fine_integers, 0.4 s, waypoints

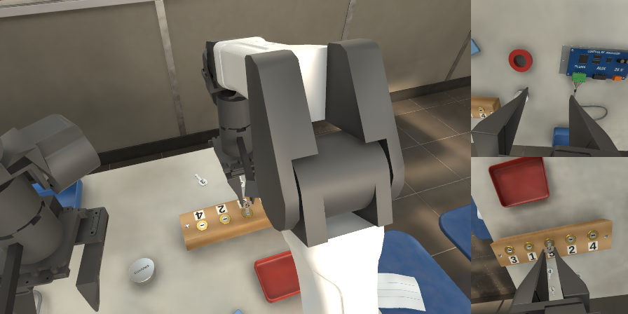R 410 -281 73, -7 -1 -100, -8 100 0, 17. L 268 -5 107, 0 -1 -100, 5 100 -1, 75. Camera 84 -195 492, 72 -15 -68, -22 -97 -2
41025,-28057,7305,1267,-30727,100,1684,26788,-526,10730,721,31356,-125,7500

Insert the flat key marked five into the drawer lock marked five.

41019,-28061,6396,1258,-30768,97,1169,26784,-531,10728,725,31356,-125,7500
